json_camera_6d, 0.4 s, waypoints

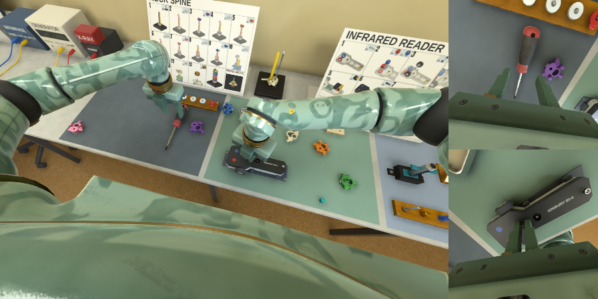R 80 24 557, 1 45 89, 82 50 -26, 8. L -183 -134 613, 0 44 90, 97 23 -11, 50. Base. Camera 1362, 0 -45 -89
{"right": {"position": [0.080, 0.024, 0.557], "rotation": [0.567, -0.737, 0.367, 0.824, 0.504, -0.261], "gripper": 0.008}, "left": {"position": [-0.183, -0.134, 0.613], "rotation": [0.255, -0.866, 0.429, 0.967, 0.229, -0.112], "gripper": 0.050}, "base": [0.000, 0.000, 0.000]}

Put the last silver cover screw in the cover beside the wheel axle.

{"right": {"position": [0.079, 0.024, 0.559], "rotation": [1.000, 0.020, -0.020, -0.027, 0.891, -0.453], "gripper": 0.000}, "left": {"position": [-0.183, -0.134, 0.613], "rotation": [0.256, -0.866, 0.430, 0.967, 0.230, -0.112], "gripper": 0.050}, "base": [0.000, 0.000, 0.000]}
